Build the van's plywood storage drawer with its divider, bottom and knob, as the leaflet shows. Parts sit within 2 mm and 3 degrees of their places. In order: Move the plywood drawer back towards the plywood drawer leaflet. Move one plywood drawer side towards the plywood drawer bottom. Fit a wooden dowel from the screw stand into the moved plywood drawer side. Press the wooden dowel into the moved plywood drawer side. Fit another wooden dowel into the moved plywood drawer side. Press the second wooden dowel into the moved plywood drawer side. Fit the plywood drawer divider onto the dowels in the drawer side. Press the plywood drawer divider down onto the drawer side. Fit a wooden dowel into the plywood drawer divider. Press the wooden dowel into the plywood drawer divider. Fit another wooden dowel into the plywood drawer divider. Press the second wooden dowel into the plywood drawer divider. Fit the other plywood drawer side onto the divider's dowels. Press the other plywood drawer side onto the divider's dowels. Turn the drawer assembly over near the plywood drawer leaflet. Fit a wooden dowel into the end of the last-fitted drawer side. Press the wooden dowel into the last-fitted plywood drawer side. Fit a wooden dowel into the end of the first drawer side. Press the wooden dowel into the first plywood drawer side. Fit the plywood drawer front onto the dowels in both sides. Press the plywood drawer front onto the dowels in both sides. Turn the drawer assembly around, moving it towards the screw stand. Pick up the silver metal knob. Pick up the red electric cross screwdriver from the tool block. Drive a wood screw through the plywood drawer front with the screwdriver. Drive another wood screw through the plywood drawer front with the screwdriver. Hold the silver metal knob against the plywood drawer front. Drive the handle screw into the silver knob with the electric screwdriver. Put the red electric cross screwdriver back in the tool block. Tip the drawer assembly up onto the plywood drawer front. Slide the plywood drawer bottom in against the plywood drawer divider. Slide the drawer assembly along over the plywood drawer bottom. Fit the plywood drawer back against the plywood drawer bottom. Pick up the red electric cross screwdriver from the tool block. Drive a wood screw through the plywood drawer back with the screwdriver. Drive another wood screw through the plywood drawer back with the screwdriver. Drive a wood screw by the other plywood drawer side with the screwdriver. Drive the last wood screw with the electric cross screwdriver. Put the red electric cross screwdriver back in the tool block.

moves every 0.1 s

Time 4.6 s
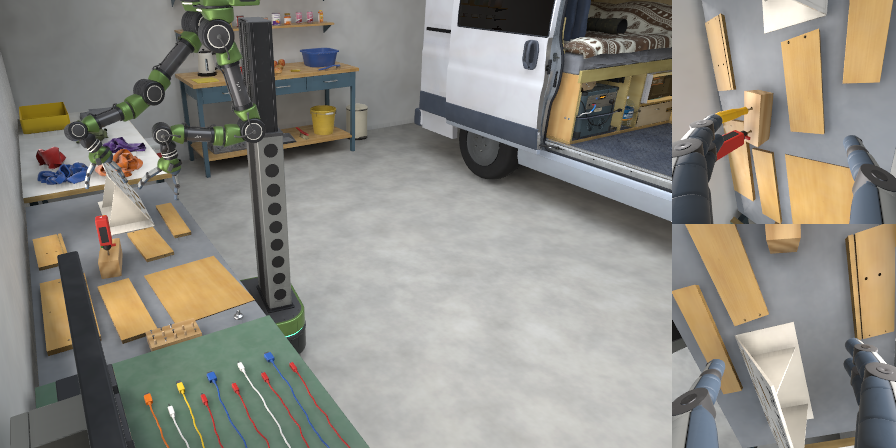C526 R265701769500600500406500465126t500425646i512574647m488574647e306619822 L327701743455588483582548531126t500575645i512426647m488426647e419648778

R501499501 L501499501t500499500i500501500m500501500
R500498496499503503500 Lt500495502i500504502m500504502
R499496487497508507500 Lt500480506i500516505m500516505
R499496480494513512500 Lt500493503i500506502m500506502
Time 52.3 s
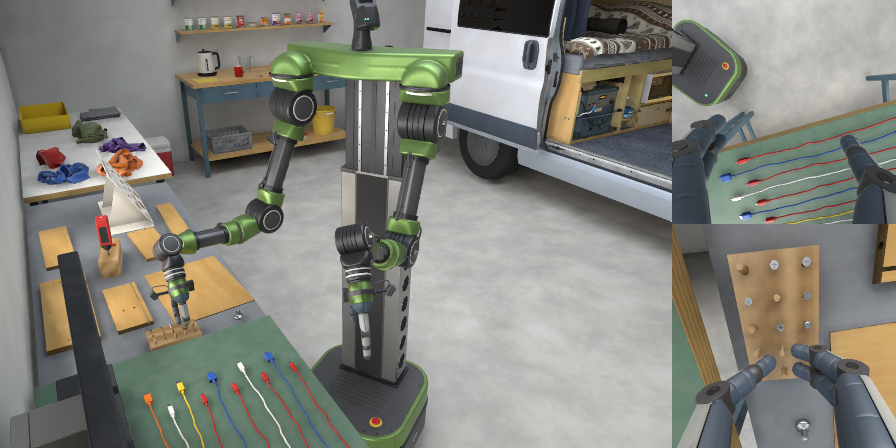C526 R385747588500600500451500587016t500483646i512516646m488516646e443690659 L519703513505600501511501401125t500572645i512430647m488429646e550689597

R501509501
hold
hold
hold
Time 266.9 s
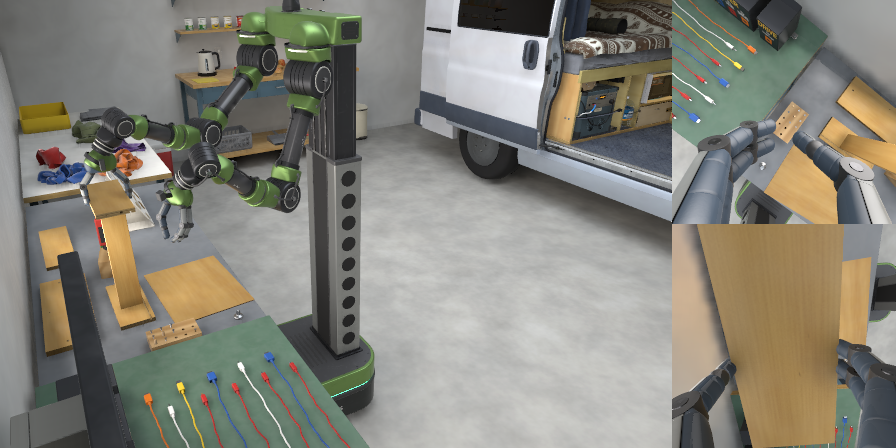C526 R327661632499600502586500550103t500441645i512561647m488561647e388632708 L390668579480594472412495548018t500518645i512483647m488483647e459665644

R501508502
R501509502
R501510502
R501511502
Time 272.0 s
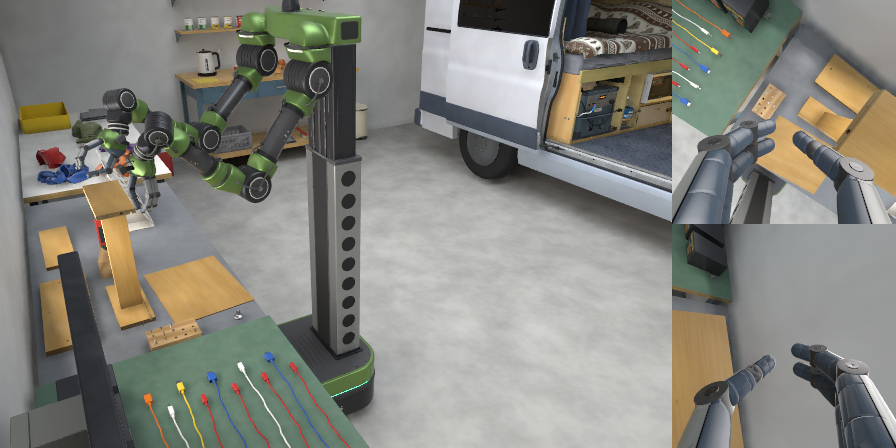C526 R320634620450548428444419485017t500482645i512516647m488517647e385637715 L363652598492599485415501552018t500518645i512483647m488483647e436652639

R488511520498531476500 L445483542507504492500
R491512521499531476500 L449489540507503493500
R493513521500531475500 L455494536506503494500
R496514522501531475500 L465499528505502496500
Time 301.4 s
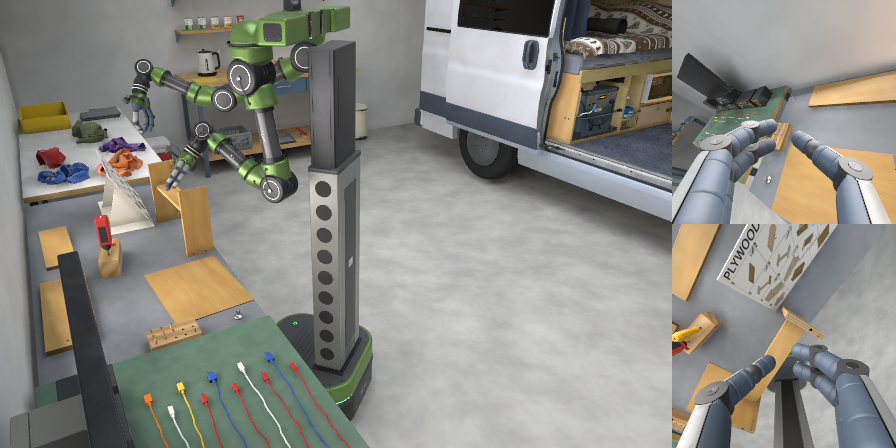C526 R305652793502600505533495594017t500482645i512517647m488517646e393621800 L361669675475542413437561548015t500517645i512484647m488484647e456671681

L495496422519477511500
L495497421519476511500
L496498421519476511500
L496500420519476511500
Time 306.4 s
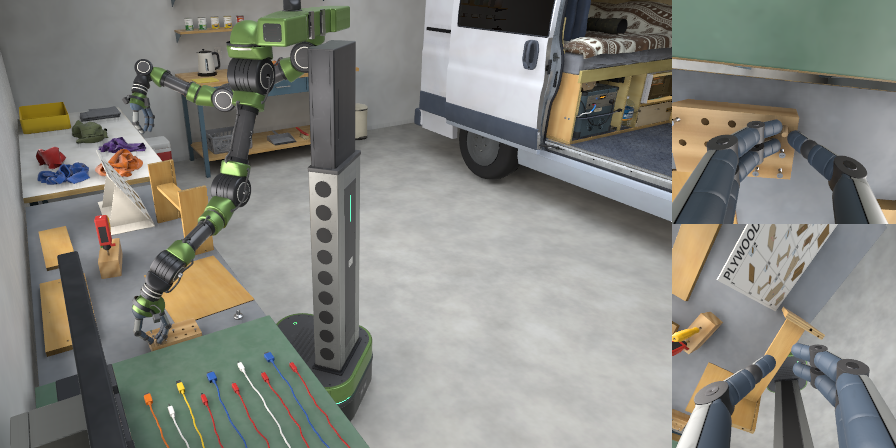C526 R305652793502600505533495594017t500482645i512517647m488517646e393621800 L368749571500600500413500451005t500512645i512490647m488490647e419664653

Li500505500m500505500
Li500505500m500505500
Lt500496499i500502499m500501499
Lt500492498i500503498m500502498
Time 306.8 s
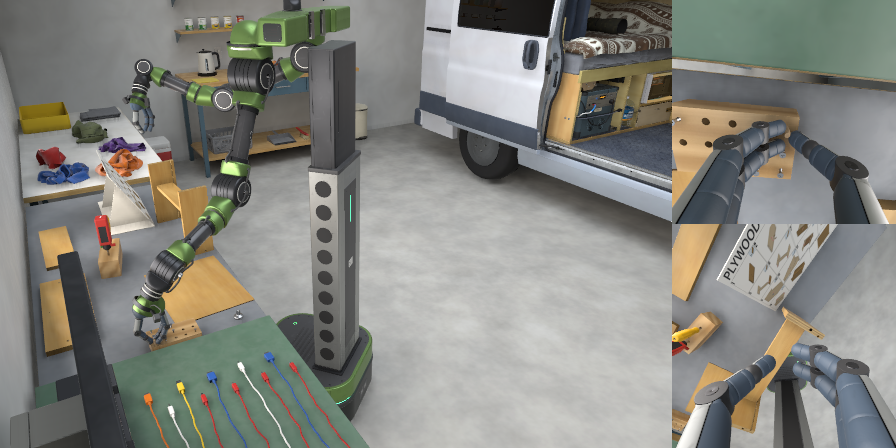C526 R305652793502600505533495594017t500482645i512517647m488517646e393621800 L368749571500600500413500451001t500513645i512493647m488495646e419664653

Lt500490496i500505497m500503497
R505503502500501501500 L500496501t500493497
R512510505499503502500 L501490501i500507497m500503499
R523521510499506503500 L501484501t500497499i500507497m500501500
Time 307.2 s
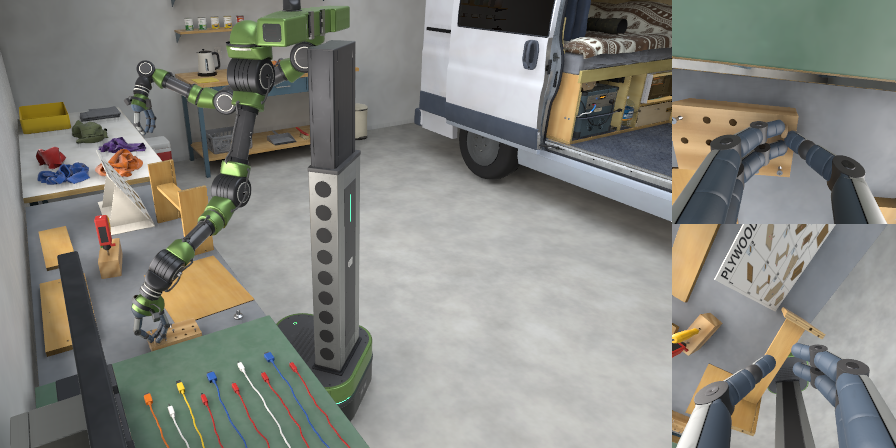C526 R307654794500600504535496594017t500482645i512517647m488517646e394624801 L367748571500600500413500451000t500509644i512492646m488498644e419664654

R534532515498509505500 L502481501t500499500i500505498m500498501
R542541519498512506500 L500476506500501500500t500500501i500504499
R548547522498514507500 L498470515500504500500
R550550522498514508500 L494465533501508500500
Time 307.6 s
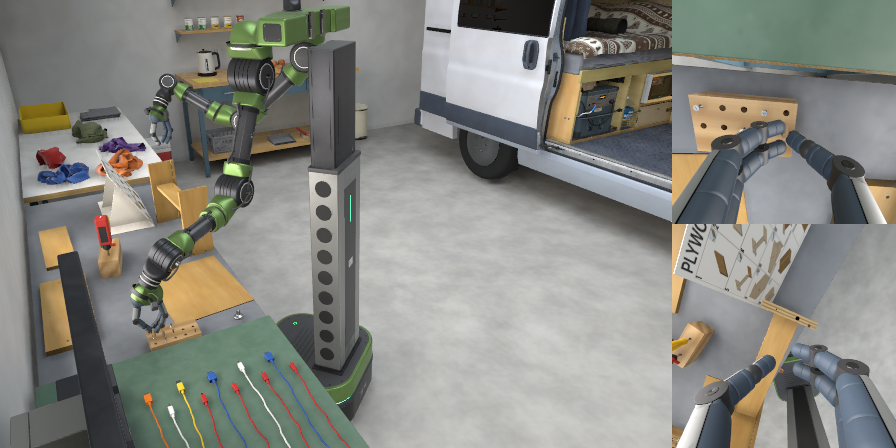C526 R321668800493600503548501587017t500482645i512517647m488517646e409645803 L367739575500600500411500454000t500511645i512493647m488496645e421666657

R551552523498514508500 L490464552501513500500t500497499i500504498
R551552522497514508500 L487464568501517500500i500505497
R551552523497515508500 L485465577500519500500t500496498m500501500
R551552522497515508500 L484466581500520500500t500495498i500506498m500502500
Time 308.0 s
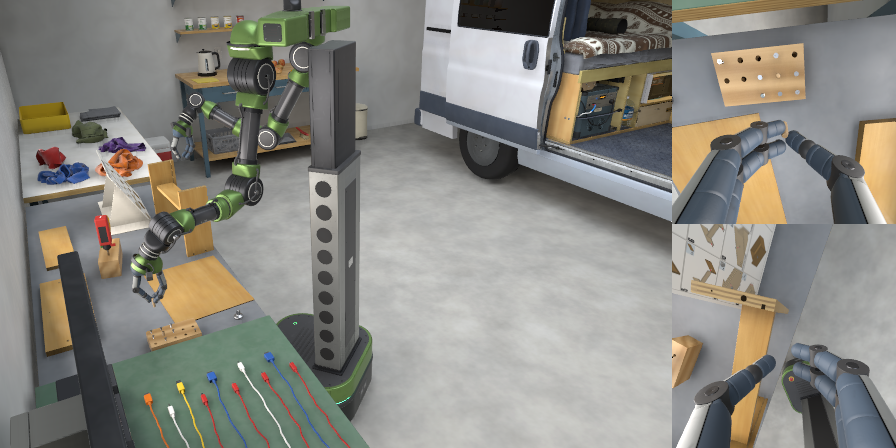C526 R338687808483599501563510577017t500482645i512517647m488517646e434663803 L362727598500600500404500472000t500510645i512493646m488496645e426671673

R551551522498515507500 L484468582500521500500t500494498i500506498
R549549521498514507500 L484470582501521500500t500494498i500508497m500503499
R544544519498512507500 L484471582501521500500m500502499
R537537515498510506500 L484473583501521501500i500509496m500502499
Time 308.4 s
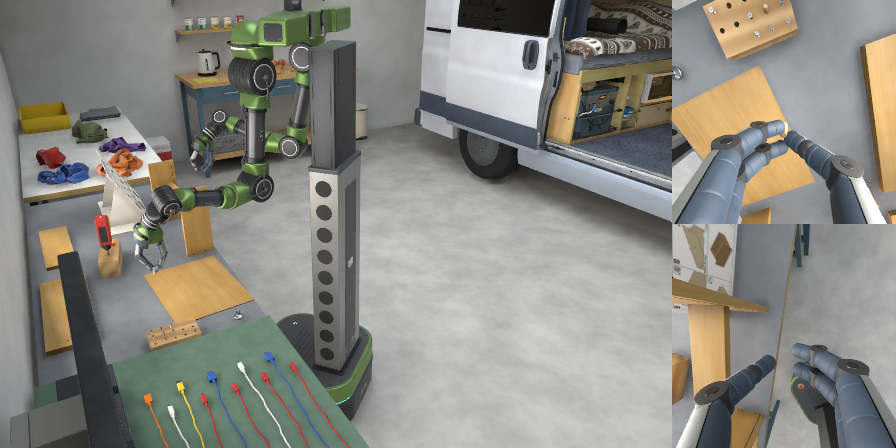C526 R354704815475597502573518566017t500482645i512517647m488517646e459672799 L356716626500600499400500497000t500509645i512492647m488498644e433673686

R527527511499508504500 L483474584501521501500
R517517507500505503500 L483475584501522500500
R509508504 L483475584501522500500
L483476584502522500500
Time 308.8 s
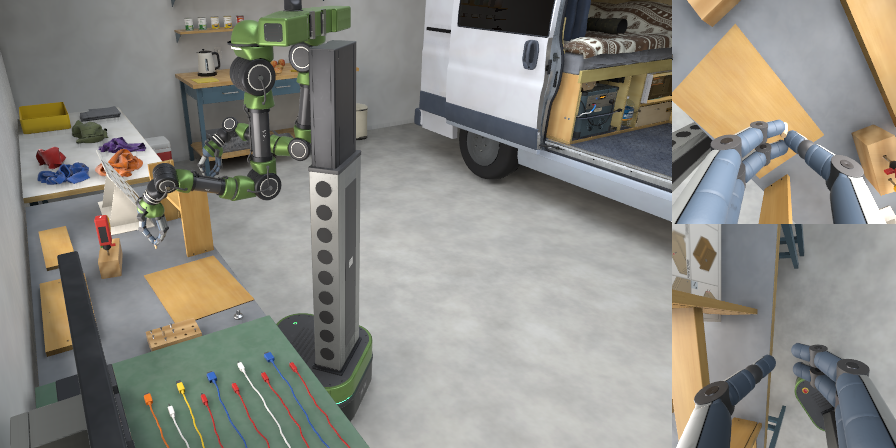C526 R360710818472596503576521561017t500482645i512517647m488517646e469673797 L350708652500600499402500520000t500509645i512492646m488498644e439674692

L483477584502521500500
L482477585501521500500
L482477585501521500500
L482478585501522500500
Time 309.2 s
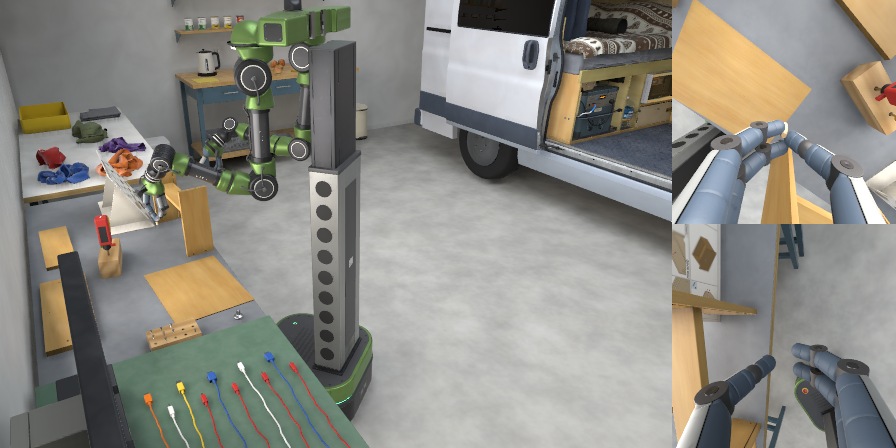C526 R360710818472596503576521561017t500482645i512517647m488517646e469673796 L343699685500600499412501547000t500509645i512492646m488498644e439674691

L483479585502522500500
L483480586502522500500
L483481587501522500500
L482482587501522501500
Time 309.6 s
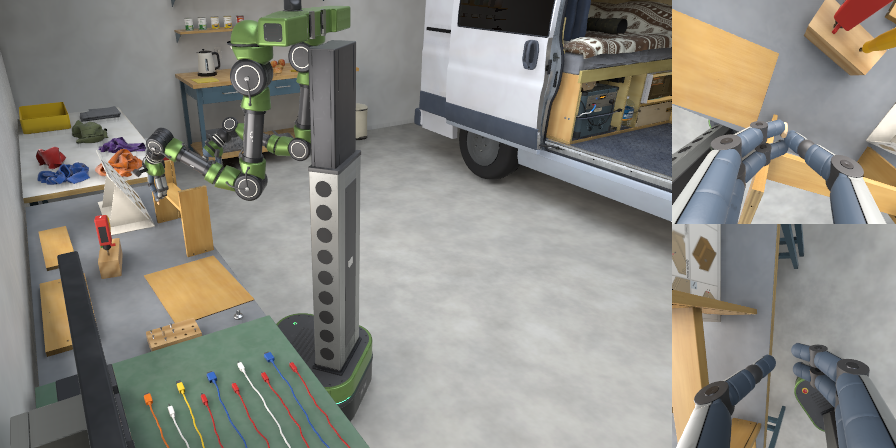C526 R360710818472596503576520561017t500482645i512517647m488517646e469673796 L337692715500600499427501568000t500509645i512492646m488498644e429673691

L482482587501522501500
L482483587502522500500
L482483587501522500500
L482484587501522500500
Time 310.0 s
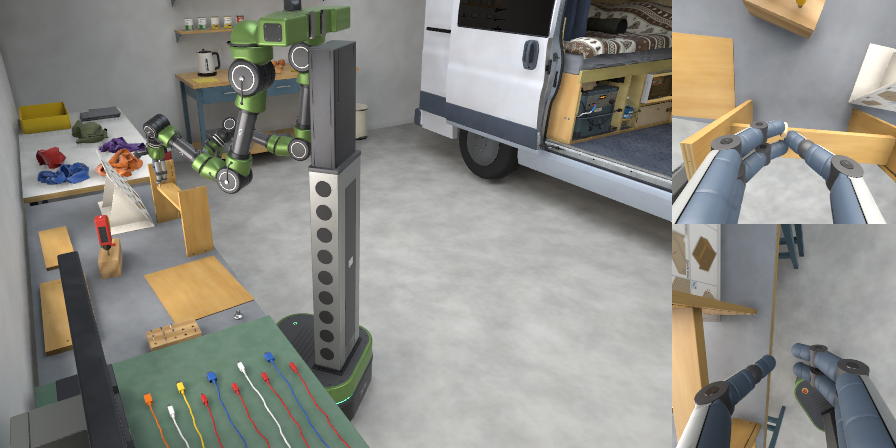C526 R360710818472596503576520561017t500482645i512517647m488517646e469673796 L330687745500600499448501585000t500509645i512492646m488498644e413670699

L482485587501522500500
L482486588501522500500
L482488588501522500500
L483489588501522500500
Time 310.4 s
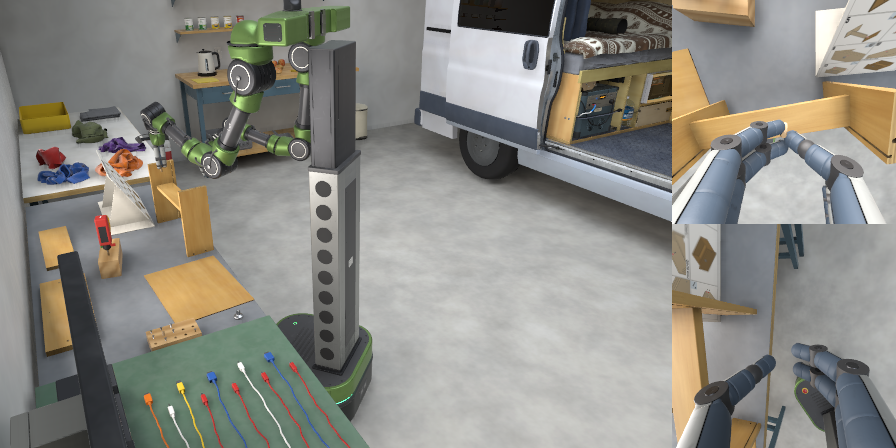C526 R360710818472596503576520561017t500482645i512517647m488517646e469673796 L324683775500600499472501596000t500509645i512492646m488498644e398662714

L482491587501522501500
L484494583502521501500
L485497574502519501500
L489502556502514500500
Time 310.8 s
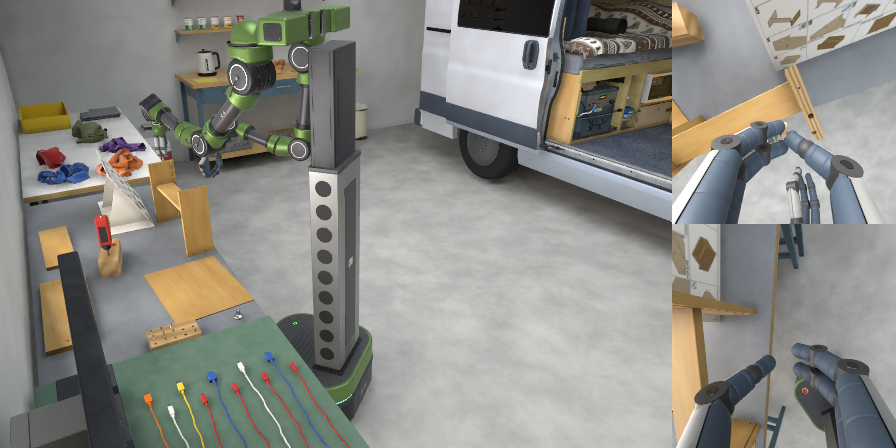C526 R360710818472596503576521561017t500482645i512517647m488517646e469673796 L318681801500600499494501600000t500509645i512492646m488498644e385647731

L493506535501509500500
L497508517
L499505506501502501500
Lt500498499i500507497m500499500
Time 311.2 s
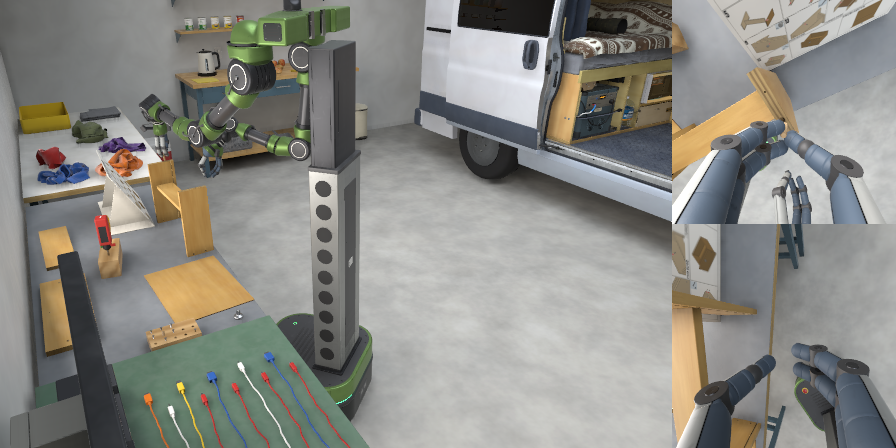C526 R360710818472596503576521561017t500482645i512517647m488517646e469673796 L316684810500600500502500600000t500509645i512492646m488498644e382640737

Lt500499500i500505498m500498501
hold
hold
hold
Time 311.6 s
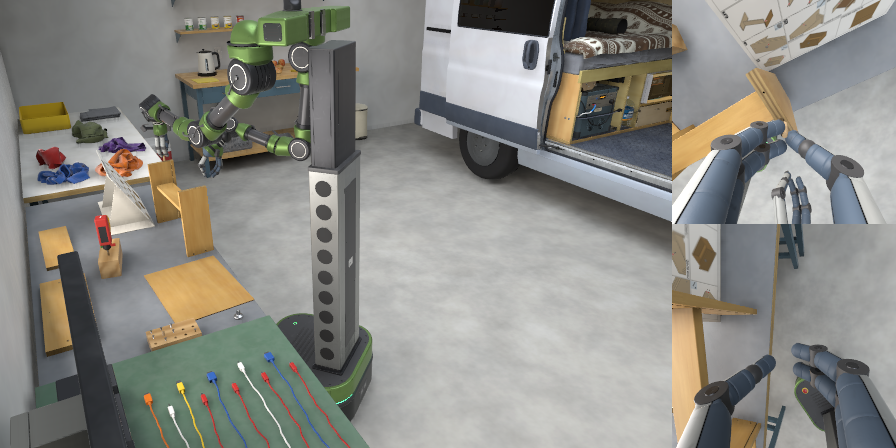C526 R360710818472596503576521561017t500482645i512517647m488517646e469673796 L316684810500600500502500600000t500510645i512492647m488497645e382640737

hold
R500499498 L501500497
R499499498
hold
hold
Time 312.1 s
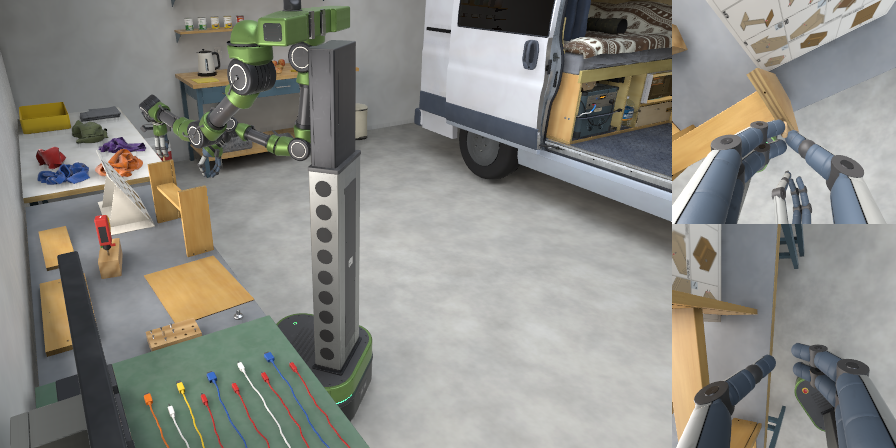C526 R360710818472596503576521561017t500482645i512517647m488517646e469673796 L316684810500600500502500600000t500510645i512492646m488496645e382640737

hold
L499499498500500499500
L498500497500500498500
L498501497
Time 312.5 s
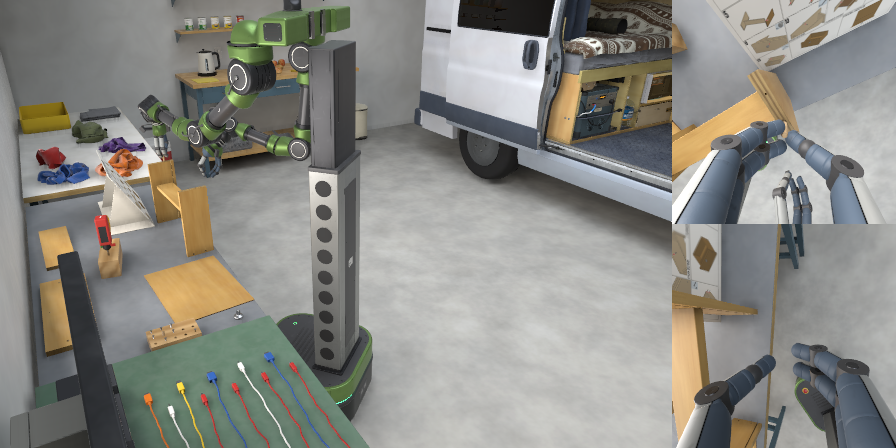C526 R360710818472596503576521561017t500482645i512517647m488517646e469673796 L316684810501600500502500600000t500510645i512492646m488496645e381639737

L499503497
hold
hold
hold
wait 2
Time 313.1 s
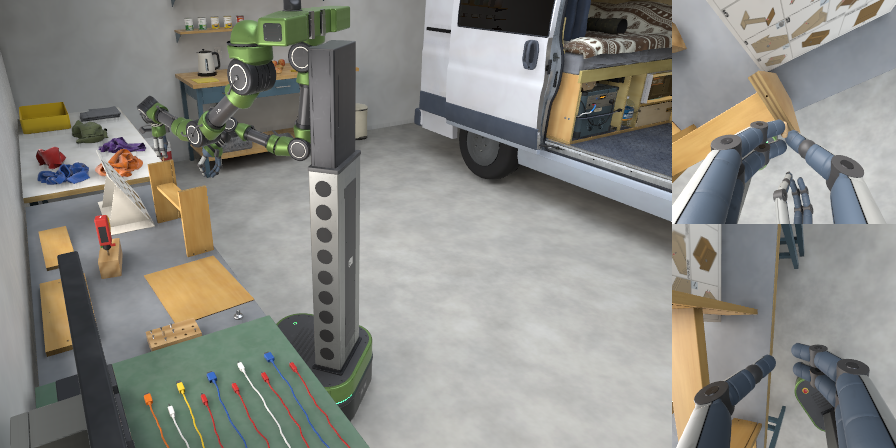C526 R360710818472596503576521561017t500482645i512517647m488517646e469673796 L315685809502600500502500600000t500510645i512492646m488496645e381639737

L501501499
L501503499
L501503499
hold
